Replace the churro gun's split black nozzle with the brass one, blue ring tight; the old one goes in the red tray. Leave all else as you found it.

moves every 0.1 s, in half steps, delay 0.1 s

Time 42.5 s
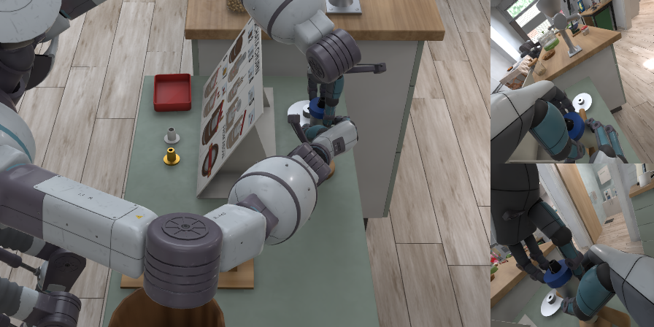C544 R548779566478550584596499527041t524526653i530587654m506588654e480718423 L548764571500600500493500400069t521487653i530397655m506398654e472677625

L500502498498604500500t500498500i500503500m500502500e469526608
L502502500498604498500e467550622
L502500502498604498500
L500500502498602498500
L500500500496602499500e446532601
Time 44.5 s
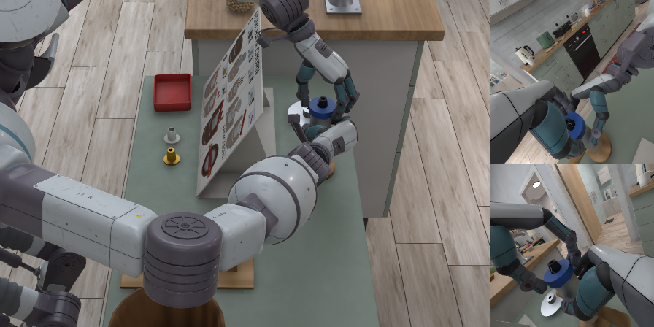C544 R548779566478550584596499527041t524526653i530587654m506588654e480718423 L547764570500600500411500545057t522482653i530404655m506404654e452697671

L502502500500454500500t500501500i500501500m500505500
L502504500500430502500t501491499i500506499m500502499e525508476
L504504499502414502500t502471494i499518496m500508497e541524464
L504504501502404502500t505453486i499530491m501515495
L504504499502398500500t505450483i499533490m501517495e553478422
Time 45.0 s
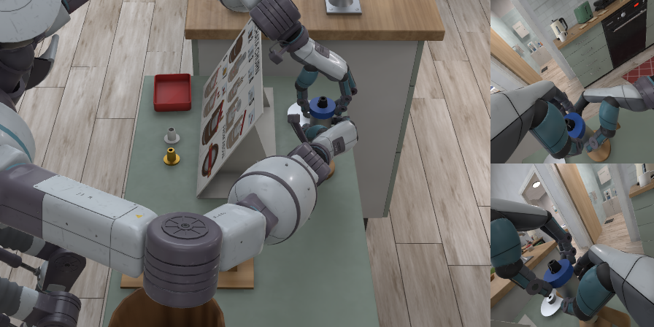C544 R548779566478550584596499527041t524526653i530587654m506588654e480718423 L547763570499600499401499483050t521478653i530407654m506407654e459697663

L506502499502396502500t506449482i499535489m501519495
L504502501502396502500e554468399
L504504501502394502500e550468396
L504504501505394503500e546480398
L504504501505396503500e538474398
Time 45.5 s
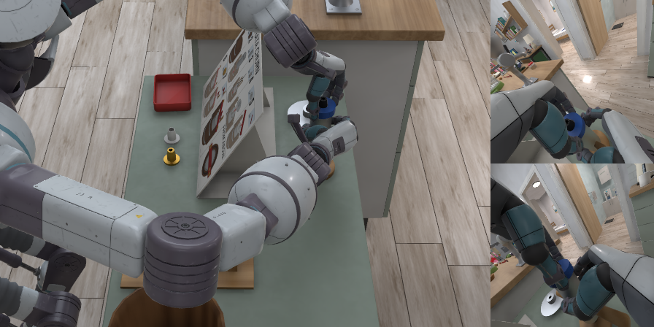C544 R548779566478550584596499527041t524526653i530587654m506588654e480718423 L548763570501600498447499415049t521478653i530408654m505408654e469692645

L502504502503396504500e529462395
L500504502503396504500e519452394
L503504504503398504500e515464405
L502502502503418504500e510480430
L502502502501444504500e506488455
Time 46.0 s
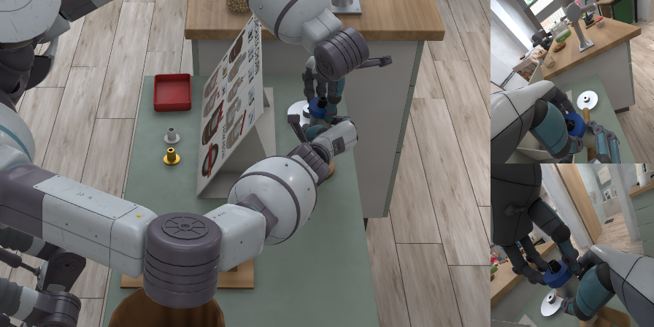C544 R548779566478550584596499527041t524526653i530587654m506588654e480718423 L548763571501600500540500409049t522478653i530408654m505408654e477682617

L500502502500472502500
L502502502500490500500
hold
hold
L502484500
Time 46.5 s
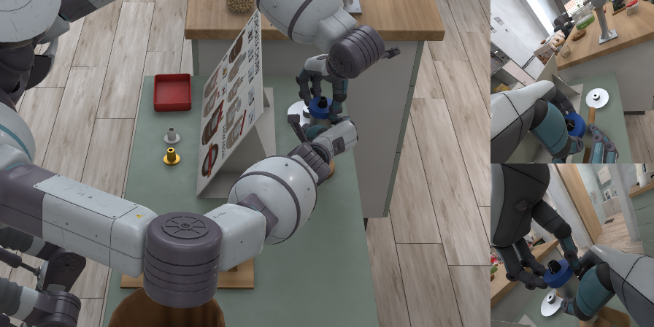C544 R548779566478550584596499527041t524526653i530587654m506588654e480718423 L547763571501600500552500415049t522478653i530408654m505408654e477682614

L502464500e491478495
L500438500e485466494
L494422499500506502500e480460499
L467412493500528502500e464440517
L433412485500550500500e445422542
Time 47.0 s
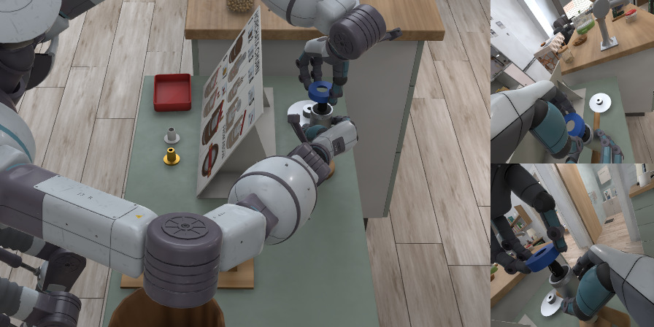C544 R548779566478550584596499527041t524526653i530587654m506588654e480717423 L545747570500600500545500411049t522478653i531408654m505408654e472672615

L404428480500570500500e434422562
L394448477500584500500e430434573
L396474477500592502500e435454578
L402490480500592502500e441472581
L410506481500592502500e463512594
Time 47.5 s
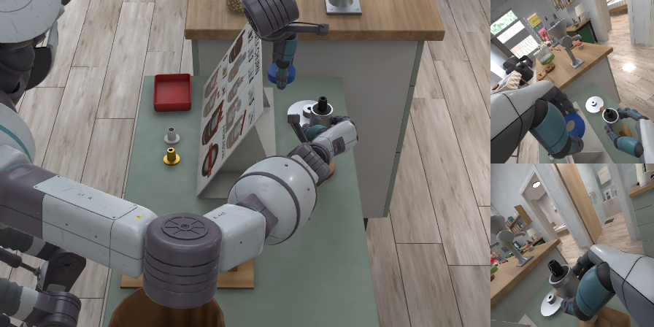C544 R548779566478550584596499527041t524526653i530587654m506588654e480718423 L518734564500600501472501404049t522478653i531408654m505408654e455657633

L415518482498592502500e485558607
L423526485498592502500e491580608
L427532486498590502500e493594606
L431536486498590502500e486590599
L435542487496592503500e469578595
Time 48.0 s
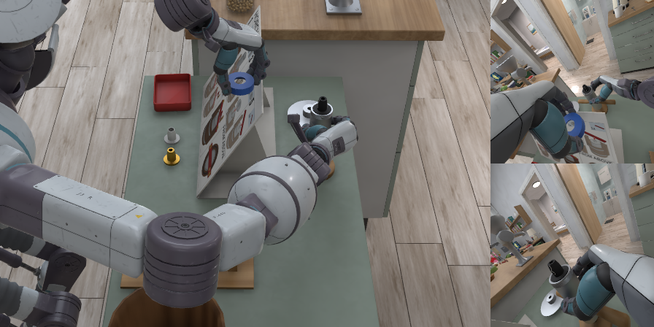C544 R548779566478550584596499527041t524526653i530587654m506588654e480718423 L497740559501600501410501456049t522478653i531408654m505408654e451675659

L439546487496592503500e459570591
L439550487496592503500e454574587
L444554488498592502500e455578581
L446556490496592503500e452582576
L450560489496592503500e457582565
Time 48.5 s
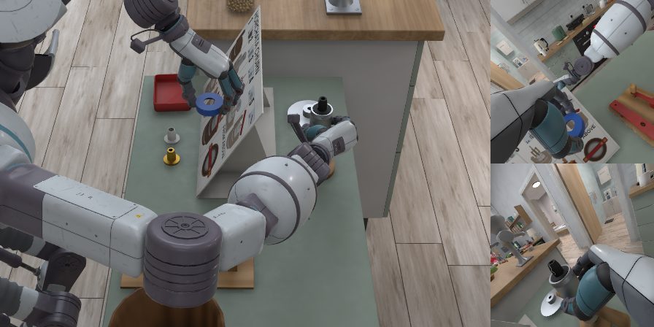C544 R548779566478550584596499527041t524526653i530587654m506588654e480717423 L481753555501600502407500538049t522478653i531408654m505408654e440692679

L452564489497592505500e465576552
L456564488497588505500e477568536
L458566490497584505500e487562524
L458572490499584504500e504558512
L460576490499584504500e516560500
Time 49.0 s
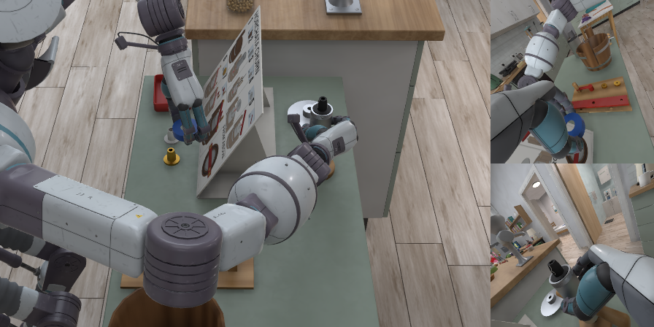C544 R548779566478550584596499526041t524526653i530587654m506588654e480718423 L467769552501600501463499593049t522478653i531408654m505408654e436709687

L460586488499584504500e533562489
L458598488499586504500e547568473
L460608490499582504500e552570466
L462620489501576504500e557578459
L471618492501558504500t504449482i499534490e549572461
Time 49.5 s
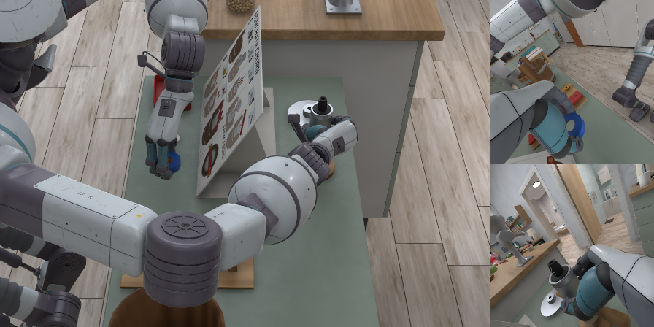C544 R548779566478550584596499527041t524526653i530587654m506588654e480717423 L457791549501600500530500596049t522478653i531408654m505408654e444722683

L485598494500536502500e534556469
L498570498500516500500e516536484
L500546500
L502524502
L502520502
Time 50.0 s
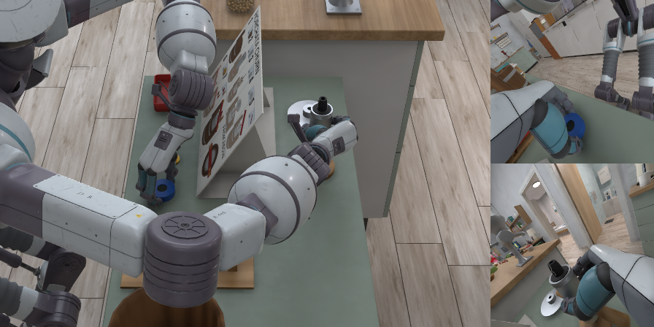C544 R548779566478550584596499526041t524526653i530587654m506588654e480718423 L453809548501600500551500586049t521478653i532409654m505408654e451734677

L502520502500500502500
hold
hold
L502516502500498500500t503473494i499517496m501509497
L502512502t500499500i500501500m500501500
L502510502498496500500t500501500i500499500m500499500
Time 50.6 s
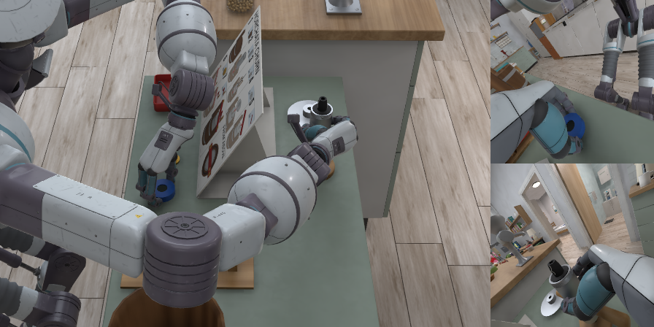C544 R548779566478550584596499526041t524526653i530587654m506588654e480718423 L454809548500600500551500586049t520478653i532409654m505407654e452734677

L502508502
L502508502500496500500t501500500i500499500m500499500
L502504502t501501500i500499500m500499500
L502488502t501504500i500495500m500495500
L502468502t501507500i499490500m500491500
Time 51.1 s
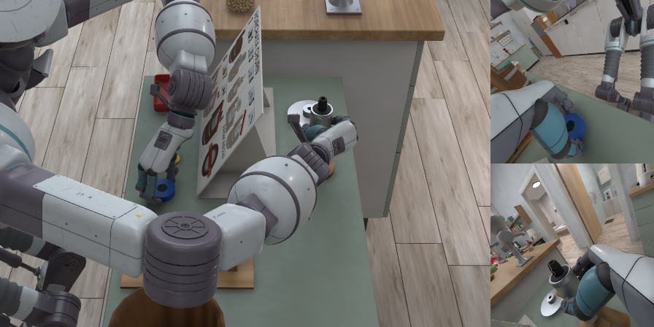C544 R548779566478550584596499527041t524526653i530587654m506588654e480718423 L453809548500600500549500587055t520481653i532406654m505405654e451734677

L509442507t501508500i498489500m500490500e493468507
L518424512t501504500i498494500m500495500e488460514
L533404521t501500500i499499500m501500500e482452517
L547394530t500498500i500502500e479452519
L560390536i500502500e480454515
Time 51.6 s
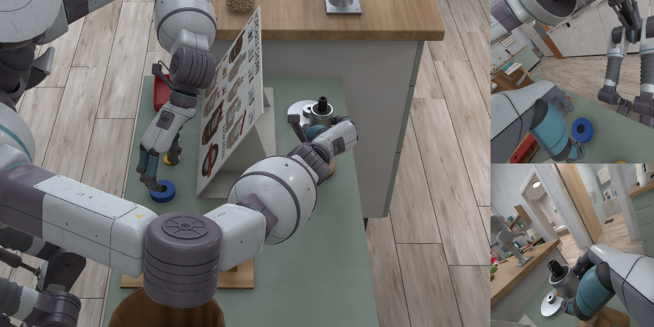C544 R548779566478550584596499527041t524526653i530587654m506588654e480718423 L458790551501600500549500587070t522487653i530396654m506397654e447724681

L568390537m500501500e484458512
L572394536e492458501
L578396535e498462498
L586400534e505462491
L589408532e512466484
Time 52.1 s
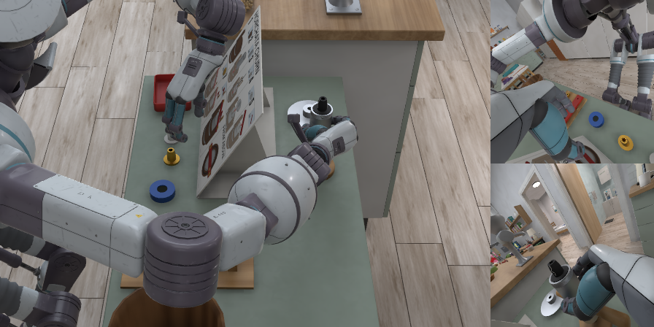C544 R548779566478550584596499527041t524526653i530587654m506588654e480717423 L473764560501600500549500587068t521486653i530398654m506398654e444716682

L597412530e521468477
L601420528e528472470
L609428527e533470463
L617438524e540476456
L626452518e549478444
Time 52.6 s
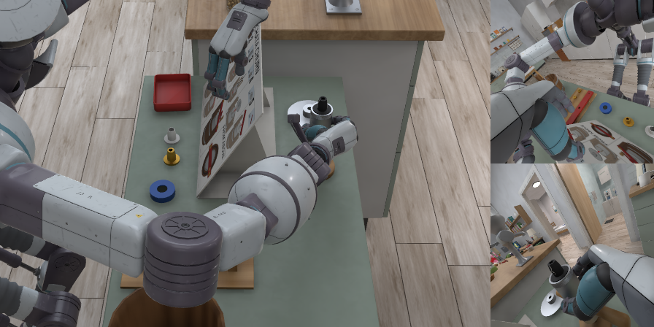C544 R548779566478550584596499526041t524526653i530587654m506588654e480718423 L497742568500600500549501587068t521486653i530398654m506398654e450708676

L631468513e552480438
L634492507e555488431
L634510501e558498425
L624540494e560514423
L609558488e551522430
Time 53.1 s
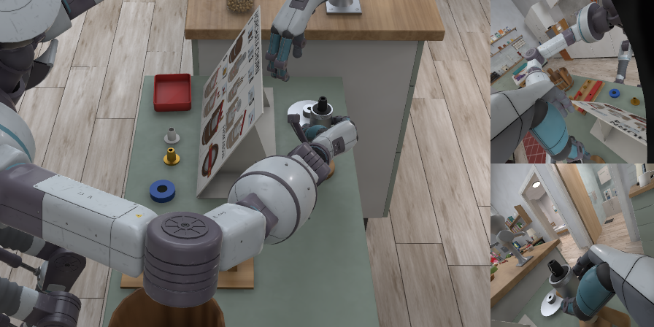C544 R548779566478550584596499526041t524526653i530587654m506588654e480717423 L530735572499600499549501587068t521486653i530398654m506398654e464705660

L575564489500498498500e534524455
L544554494
L520536499
L508514499502500498500
hold
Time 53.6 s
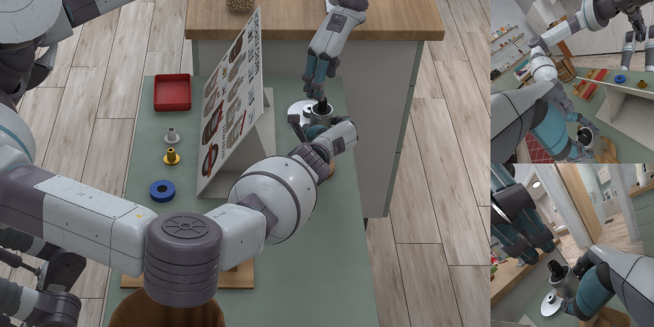C544 R548779566478550584596499526041t524526653i530587654m506588654e480717423 L546747570500600499548501588068t521486653i530398654m506398654e472711649

hold
L504514501t500498500i500502500m500502500
L504522501t500495500i500505500m500505500
L504530499i500505500
L504530499t500495500i500505500m500505500
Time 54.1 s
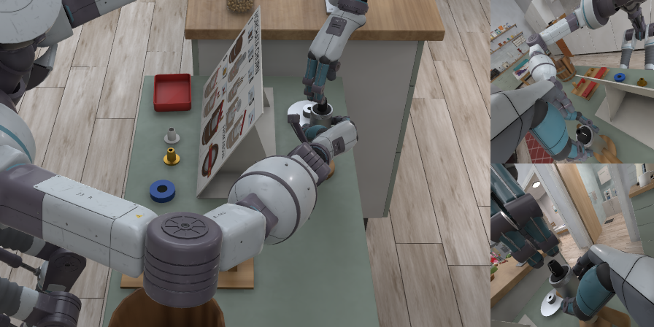C544 R548779566478550584596499526041t524526653i530587654m506588654e480718423 L546749570500600500548500588064t521485653i530400654m506400655e472711650

L504530499t500496500i500505500m500505500
L502530500t500496500i500505500m500505500e499508504
L502530500t500497500i500504500m500505500e500504502
L502528500t500496500i500504500m500505500
L504526499t500496500i500504500m500505500
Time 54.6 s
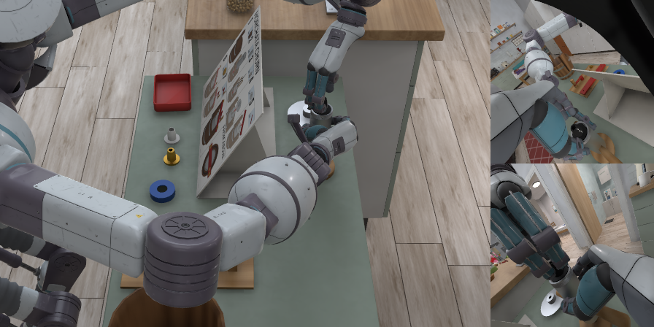C544 R548779566478550584596499527041t524526653i530587654m506588654e480717423 L546757570500600500548500588049t522478653i530408654m506408655e472715650

L504522501t500496500i500504500m500505500
L504514501t500496500i500504500m500505500
L502510502t500496500i500504500m500505500
L502506500t500496500i500504500m500505500
Lt500496500i500504500m500505500
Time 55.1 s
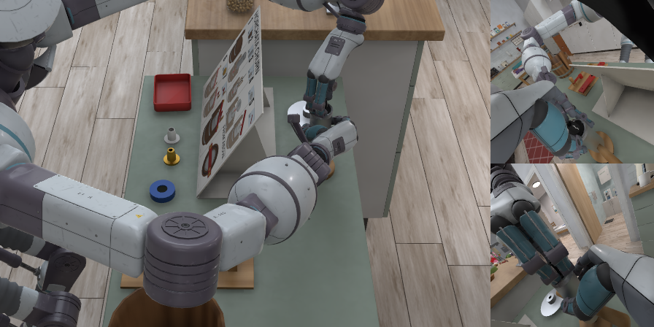C544 R548779566478550584596499527041t524526653i530587654m506588654e480717423 L547761570500600500548500588038t522473653i530413654m506415655e472717651

Lt499496500i500504500m500505500
Lt499496500i500504500m500505500
Lt500496500i500504500m500505500
Lt500495500i500504500m500505500
Lt500495500i500504500m500505500
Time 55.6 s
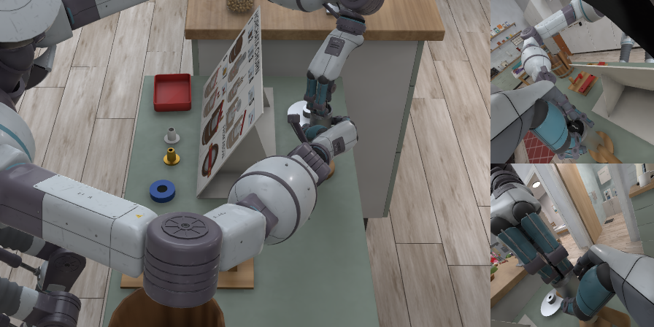C544 R548779566478550584596499527041t524526653i530587654m506588654e480718423 L547761570500600500548500588026t521467653i530419654m506423655e472717651

Lt500495500i500504500m500505500
Lt500495500i500504500m500505500
Lt500495500i500504500m500505500
Lt500501500i500505500m500501500
Lt500493498i500503499m500502498
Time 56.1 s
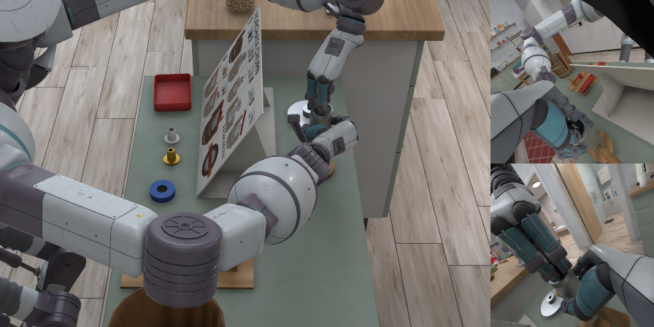C544 R548779566478550584596499527041t524526653i530587654m506588654e480718423 L547761570500600500548500588014t522462654i530425655m506429655e472717651

Lt501482494i500510496m500506496
Lt503471490i499514494m500509496
Lt502478493i499512495m500507497
hold
Li500513496
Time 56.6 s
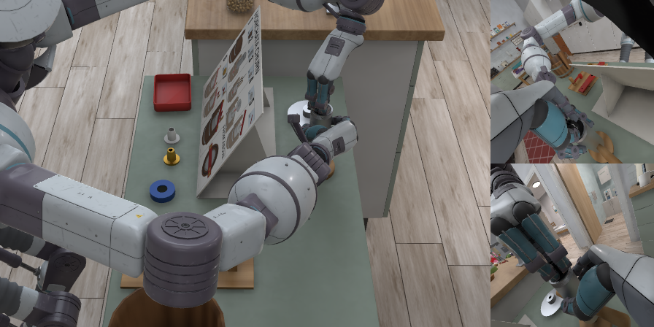C544 R548779566478550584596499527041t524526653i530587654m506588654e480718423 L547761570500600500548500588010t521460653i530426654m505431654e472717651

L502500500
L502486500
L500466502
L486442514500498500500e486470516
L466428529500496500500e473462536
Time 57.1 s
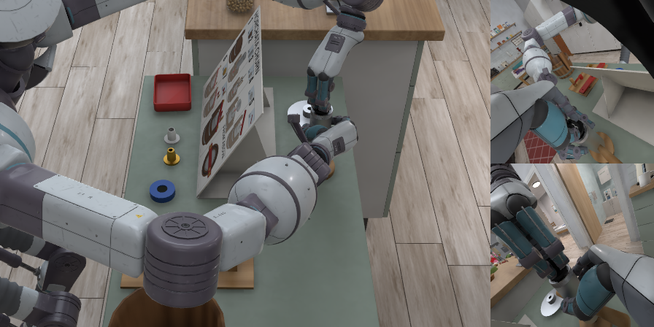C544 R548779566478550584596499527041t524526653i530587654m506588654e480718423 L546757570500600500548500588010t521459653i531426655m505431654e472716651

L440420549500492500500t502479493i499515494e453462565
L422426564500490502500e435472582
L412438573500488502500e422480592
L406448576498486502500t503476492i498516494m501507497e411484596
L402464579498484502500t503473490i498518493m501508497e401494597
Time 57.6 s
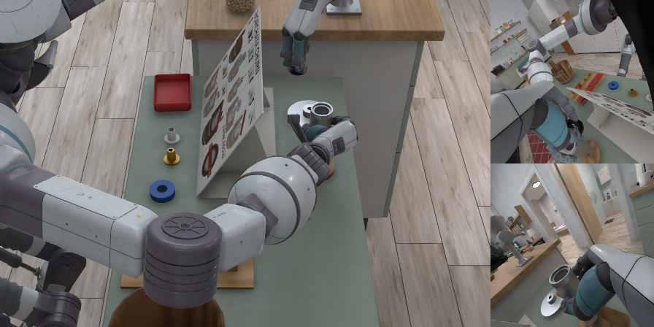C544 R548779566478550584596499527041t524526653i530587654m506588654e480718423 L528737584501600501540499591010t521459653i531426654m505431654e453706672

L399480583498484502500t503471489i499519492e396508594
L397496584500482502500e388518591
L399510583501482504500m501508496e379520586
L401524581499480504500
L401536581498480502500
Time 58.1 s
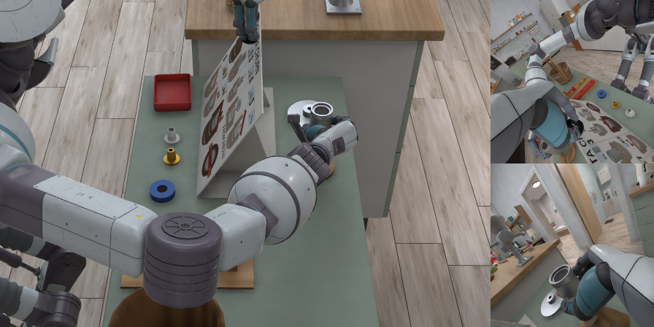C544 R548779566478550584596499526041t524526653i530587654m506588654e480718423 L500734605501600500525499597009t521459653i531426654m506431654e423710695

L404552579500480502500
L408562576500480502500
L413572571501480504500
L419580568500482502500
L426590561498482502500
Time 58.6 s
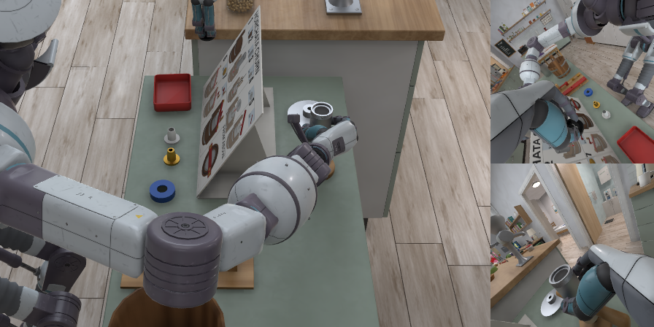C544 R548779566478550584596499526041t524526653i530587654m506588654e480718423 L475749624501600500507500600009t521459653i531426654m506431654e387723708

L431598556498484502500
L437604552500486502500
L444610546502486500500
Re503504506 L455614539500488500500e410522495
L466612531500490502500e432516494
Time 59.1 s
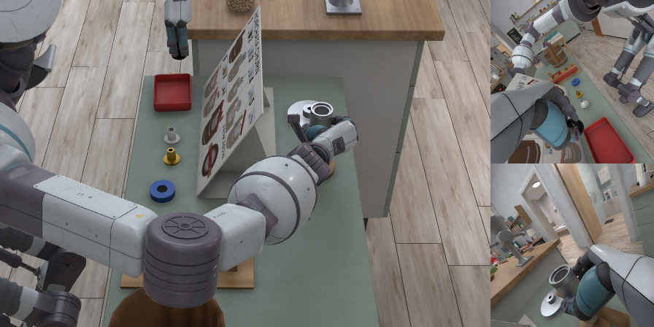C544 R548779566478550584596499526041t524526653i530587654m506588654e480718423 L457776637500600500493500600009t521459653i531426654m506431654e357729708

L479594519500494502500e461508498
L489570510e482502499
L499538504500498500500e492502501
Lt504472489i498519492e498500502
Lt504474491i498518493m500507497
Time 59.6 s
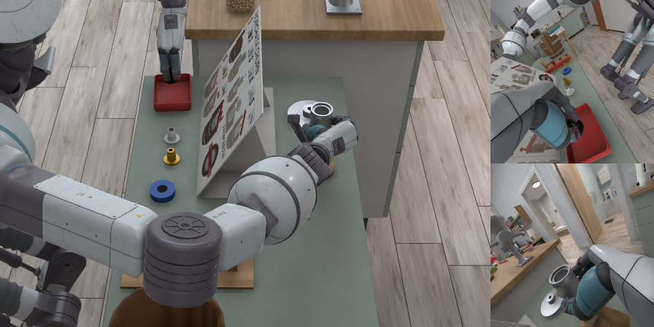C544 R548779566478550584596499527041t524526653i530587654m506588654e480717423 L453794641500600500489500599009t521459653i531426654m506431654e352731708

Lt503481494i498514495m500505498
L502502500
L502514498
L501526496
L501534494
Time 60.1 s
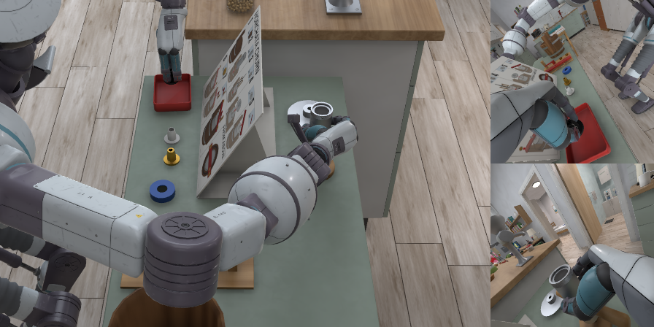C544 R548779566478550584596499527041t524526653i530587654m506588654e480717423 L453795640500600500489500599010t522459653i530426654m505431654e352730708

L501538494
L502536498
L502534500
L502526500
L502518500
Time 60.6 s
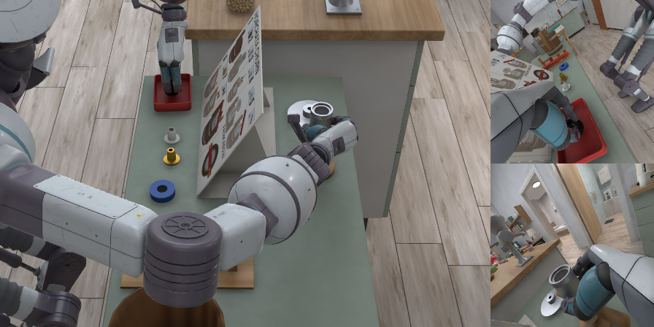C544 R548779566478550584596499526041t524526653i530587654m506588654e480717423 L453804639500600500489500599010t522459653i530426654m505431654e354730708

L502510502
hold
Lt502479493i499515494
Lt503476491i499517493m501506497
Lt502479493i499515494m501505497
L502502500500502500500t501492498i500506498m500502499
Lt500501500i500500501m499500500
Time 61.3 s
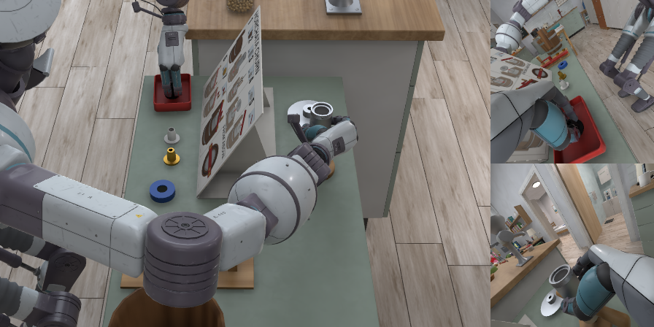C544 R548779566478550584596499527041t524526653i530587654m506588654e480717423 L453806639500600500489500599010t522459653i530426654m506431654e354730708

L502502500500502500500i500499500m500499500
L502502500500502500500t500501500
L502500500500504500500i500499499m500498500
L502498500t500502500i500498500m500497500
L502486502t500506500i500493500m500491500
